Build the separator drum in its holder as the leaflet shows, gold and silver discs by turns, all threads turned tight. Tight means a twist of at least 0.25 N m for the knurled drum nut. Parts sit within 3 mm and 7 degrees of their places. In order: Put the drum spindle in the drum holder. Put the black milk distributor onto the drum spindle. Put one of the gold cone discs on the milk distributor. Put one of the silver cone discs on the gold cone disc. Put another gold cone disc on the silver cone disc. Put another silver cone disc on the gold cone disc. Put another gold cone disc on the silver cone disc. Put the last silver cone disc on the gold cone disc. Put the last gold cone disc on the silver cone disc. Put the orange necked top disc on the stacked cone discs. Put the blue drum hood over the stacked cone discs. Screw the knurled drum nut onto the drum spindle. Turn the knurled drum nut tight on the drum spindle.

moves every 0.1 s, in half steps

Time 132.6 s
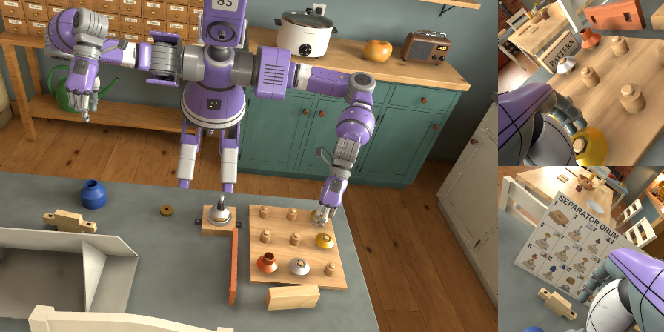C538 R413644469500600500494500400023t515521624i516573625m506544574r490540566e370632543 L587711462499600499531501595054t515488624i524418625m506419625r490460566e617643553

L500490500r500500498
L500470500t500497500m500502500
L488454498i500501500r500500498
L466448495t500497500
L440450492i500501500
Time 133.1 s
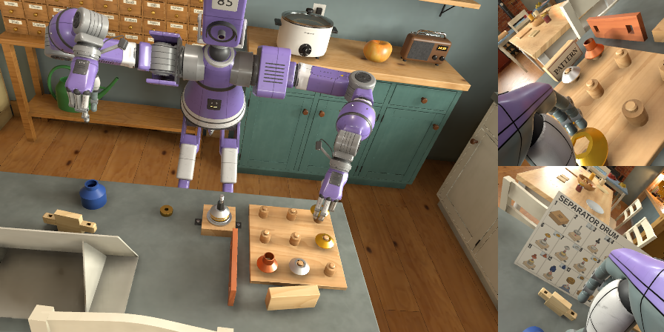C538 R413644469500600500494500400023t515521624i516573625m506544574r490540566e370632542 L583703461499600499531501595054t515487624i524418626m506419625r490460563e617641553

L414452489i500501500e491480462
L400460487e486478450
L396466487e478470439
L394466485e472468433
L392466485e464464429
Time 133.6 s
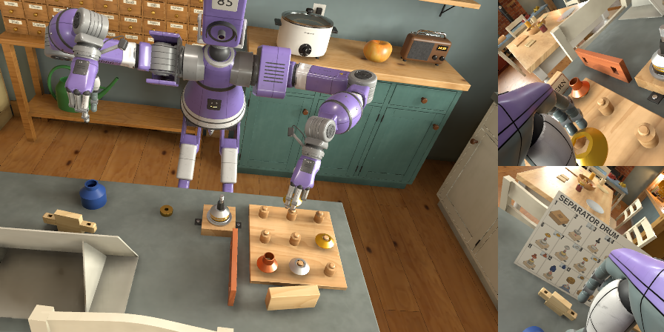C538 R413644469500600500494500400023t515521624i516573625m506544574r490540566e370632542 L557691458500600499531501595053t515487624i524418626m506419625r490460563e612634539

L394472487e456464427
L390472486500500498500e448466422
L392474487
L390478484
L392480485
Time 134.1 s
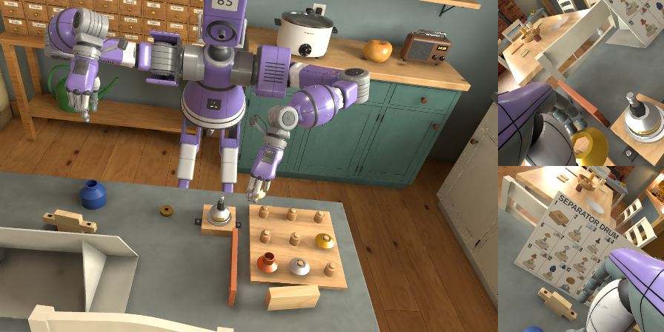C538 R413644469500600500494500400023t515521624i516573625m506544574r490540566e370632543 L528684454501600500530500595053t515487624i524418626m506419625r490460563e597624518

L392484487e424478436
L408492489e432492446
L434506492e449496462
L462510495
L486506498
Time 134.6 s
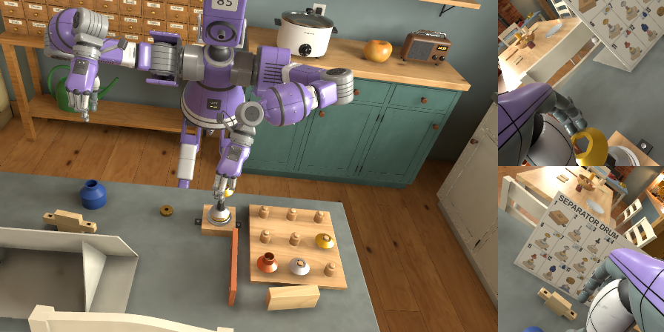C538 R413644469500600500494500400023t515521624i516573625m506544574r490540566e370632542 L507683451501600500530500595053t515487624i524418626m506419625r490460563e582621506

hold
hold
L504520498
L506540498502500502500
L504554498
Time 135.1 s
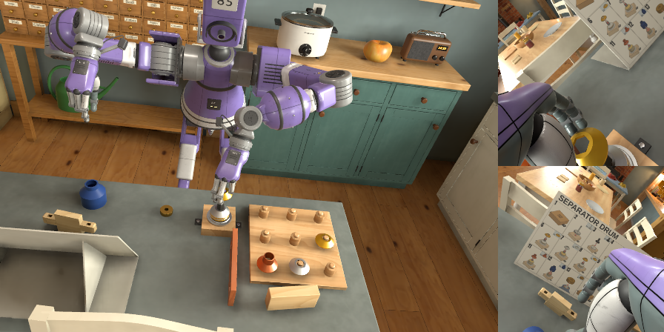C538 R413644469500600500494500400023t515521624i516573625m506544574r490540566e370632543 L507687451500600500531500595053t515487624i524418626m506419625r490460563e582623505

L502556498
L500546500
L500532502
L500524502
L500520500e500516496
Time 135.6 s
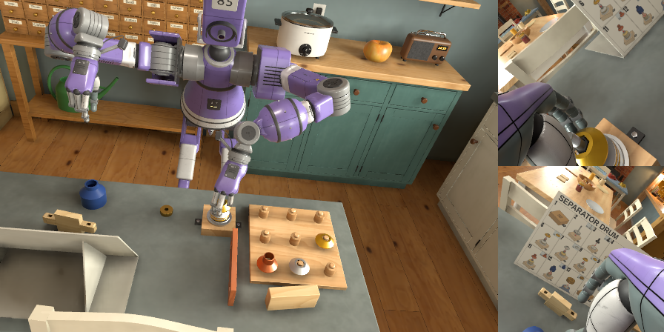C538 R413644469500600500494500400023t515521624i516573625m506544574r490540566e370632543 L507698451500600500530500595053t515487624i524418626m506419625r490460563e581628503

L500522500e500518496
L502524500e498514496
L500516500e496510496
Le498506498
hold
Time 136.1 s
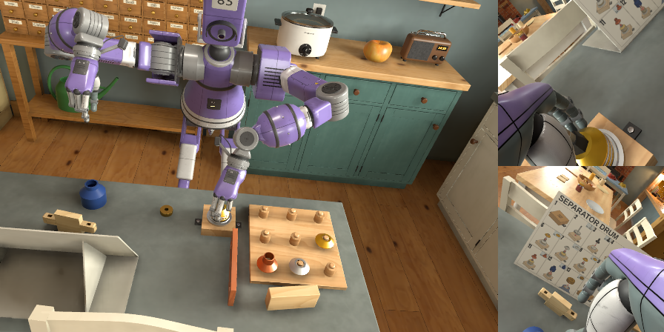C538 R413644469500600500494500400023t515521624i516573625m506544574r490540566e370632543 L507703451500600500531500595053t515487624i524418626m506419625r490460563e581632502

hold
hold
hold
Lt500499500m500501500
Lt499500500i500501500m500501500
